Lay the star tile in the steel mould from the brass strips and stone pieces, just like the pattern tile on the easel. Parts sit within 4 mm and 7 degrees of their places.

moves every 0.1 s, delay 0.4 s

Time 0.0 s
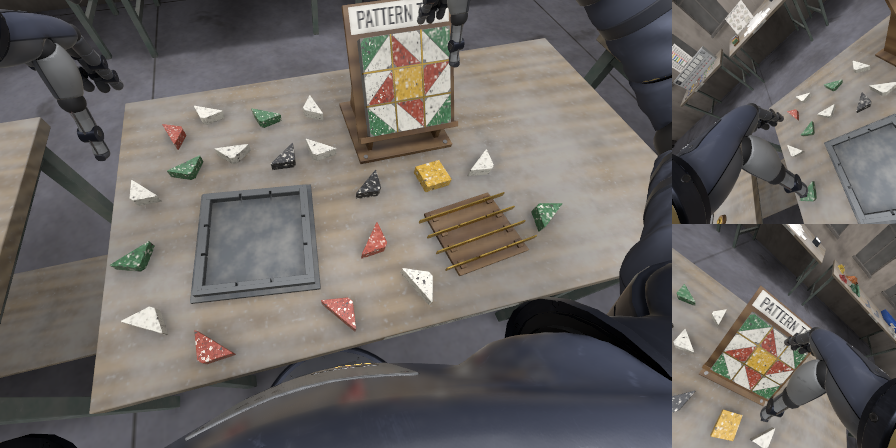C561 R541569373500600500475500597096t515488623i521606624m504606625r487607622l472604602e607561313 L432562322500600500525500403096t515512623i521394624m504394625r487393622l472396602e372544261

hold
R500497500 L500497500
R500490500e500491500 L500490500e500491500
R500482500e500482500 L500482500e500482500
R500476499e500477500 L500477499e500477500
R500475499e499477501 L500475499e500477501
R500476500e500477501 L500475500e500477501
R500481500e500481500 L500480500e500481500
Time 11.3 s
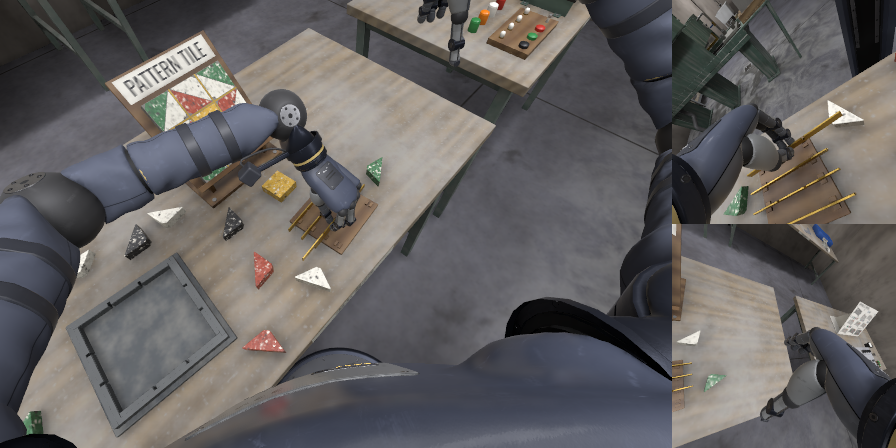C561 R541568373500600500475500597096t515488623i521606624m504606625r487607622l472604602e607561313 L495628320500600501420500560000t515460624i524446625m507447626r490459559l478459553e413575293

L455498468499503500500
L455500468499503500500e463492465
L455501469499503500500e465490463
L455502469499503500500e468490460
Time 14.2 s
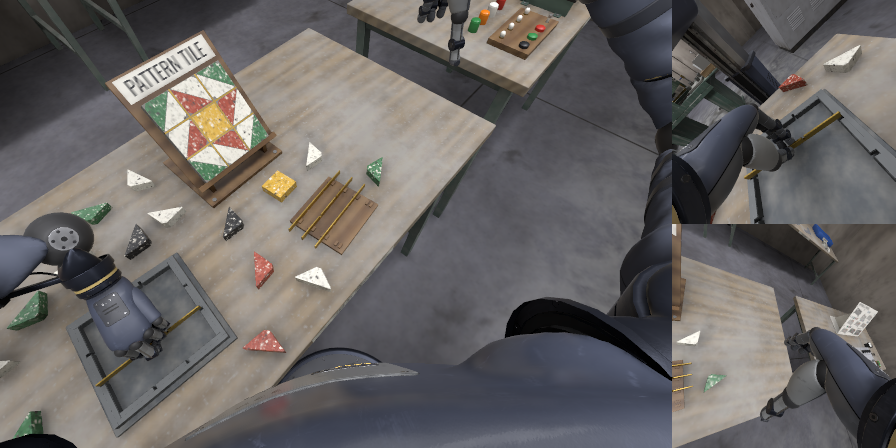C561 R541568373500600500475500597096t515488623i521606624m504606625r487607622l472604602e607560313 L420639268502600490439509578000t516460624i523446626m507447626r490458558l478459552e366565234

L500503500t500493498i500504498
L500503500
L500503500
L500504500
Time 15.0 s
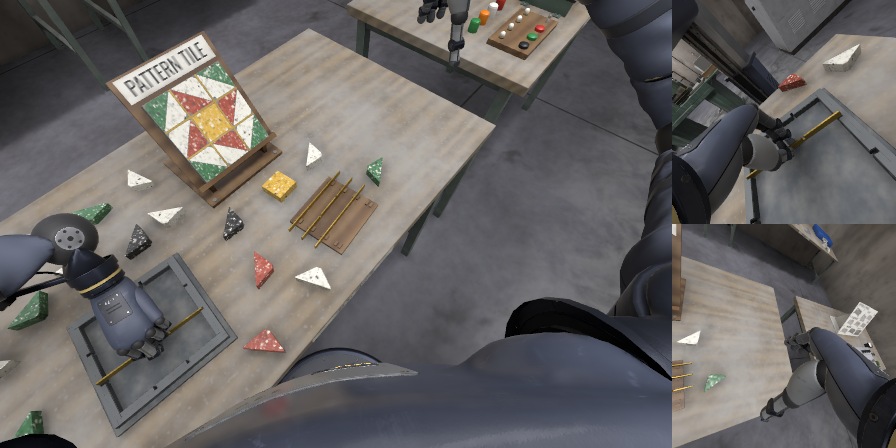C561 R541568373500600500475500597096t515488623i521606624m504606625r487607622l472604602e607561313 L420641268503599489439511578000t515461624i524446625m507447626r490458558l478459552e367566236

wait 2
L500501500
L500503500
L500503500
L500502500t500494498i499502499m499503498
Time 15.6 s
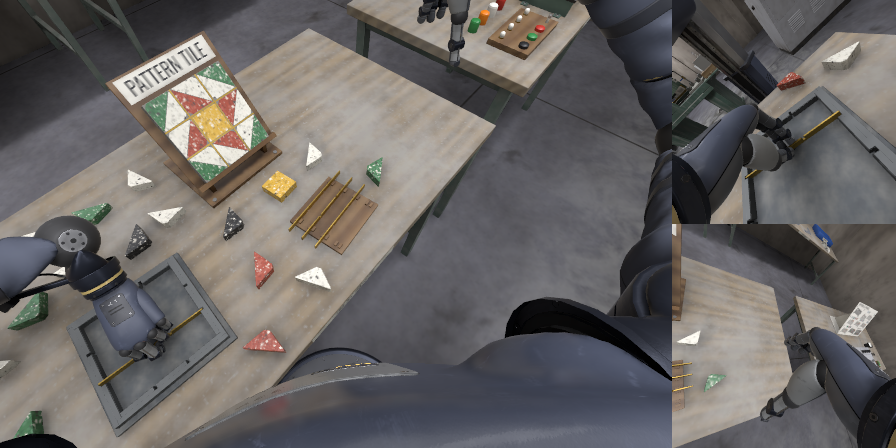C561 R541568373500600500475500597096t515488623i521606624m504606625r487607622l472604602e607561313 L420642268503599489439511578000t515461624i524446625m507447626r490458558l478459552e367566236

Lt500498500i500501500m500501500
Lt500501500i500499500m500499500
Lt500502500i500498500m500498500
Lt500503500i500497500m500497500
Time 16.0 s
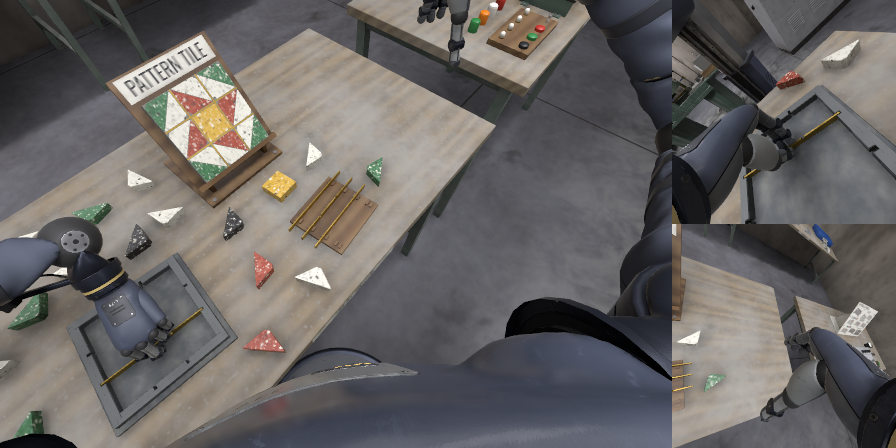C561 R541568373500600500475500597096t515488623i521606624m504606625r487607622l472604602e607561313 L420643268503599489439511578000t515461624i524446625m506447625r490458558l478459552e367566236

Lt500504500i500496500m500495500
Li500496500m500495500r500502503l501501502
Lr501503504l501502503
Lt500502500r500501506l501503503
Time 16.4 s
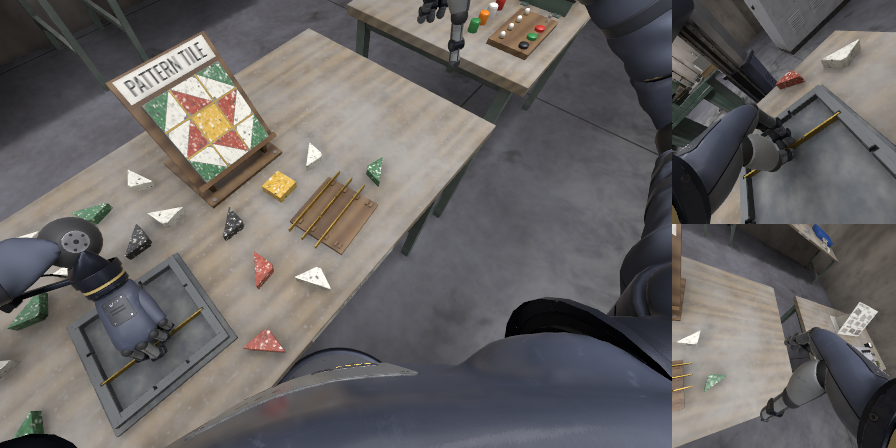C561 R541568373500600500475500597096t515488623i521606624m504606625r487607622l472604602e607561313 L420643268503599489439511578004t515463625i524444626m506445626r490458558l478459552e367566236

Ll500501504
Lt499502500r500499503
Lr500500502l500499503
Lr500500502
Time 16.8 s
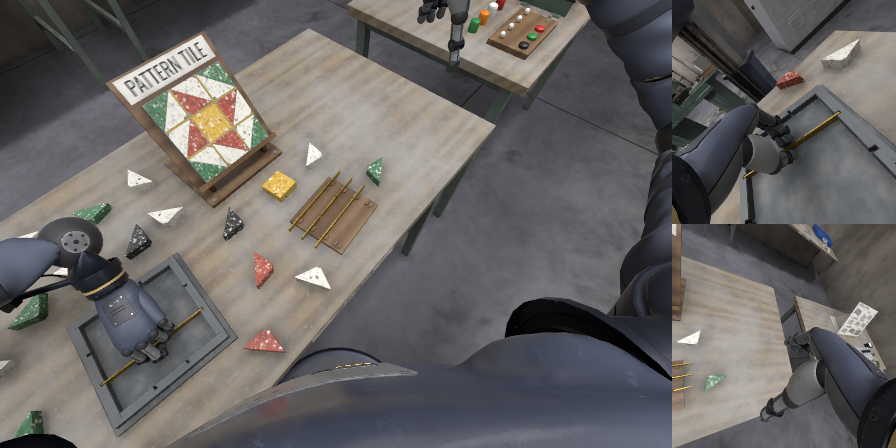C561 R541568373500600500475500597096t515488623i521606624m504606625r487607622l472604602e607561313 L420643268503599489439511578011t515466625i524440626m506440626r490460561l479461555e367566236

hold
hold
L500492500
L502482501m500499500
L510476509501499500500
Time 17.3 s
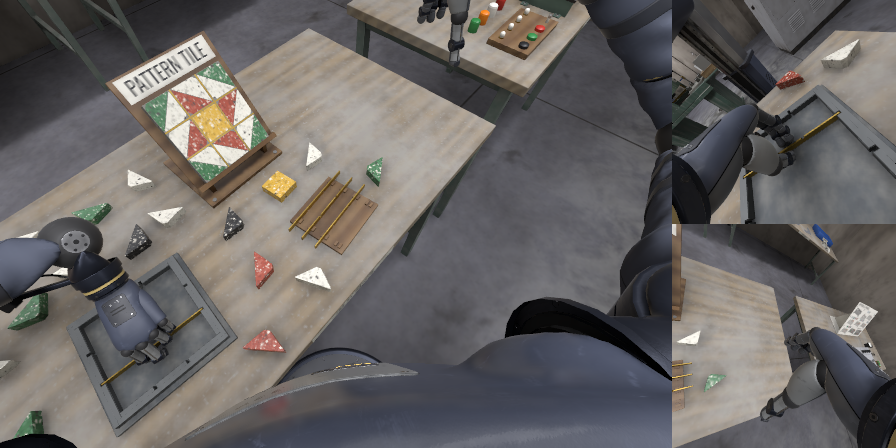C561 R541568373500600500475500597096t515488623i521606624m504606625r487607622l472604602e607561313 L420643268503599489439511578012t515467624i524440626m506440626r490460566l478461559e367566236

L520475520501497500500
L531479529501496500500
L538485536501496500500
L540491538501496500500e517509543
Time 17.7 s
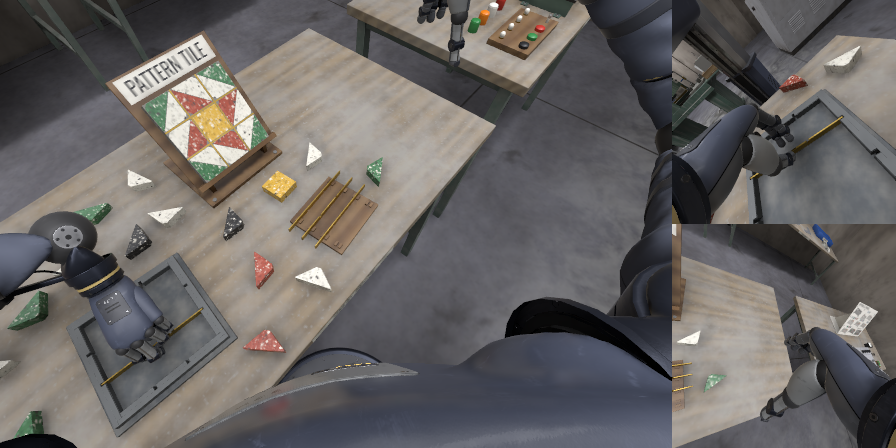C561 R541568373500600500475500597096t515488623i521606624m504606625r487607622l472604602e607561313 L421638268503599489439510578013t515467625i524440626m506440626r490460566l478461559e367565236

L541493538502495500500e520507544
L541495538502495501500
L541496538502496501500
L541498538502496500500
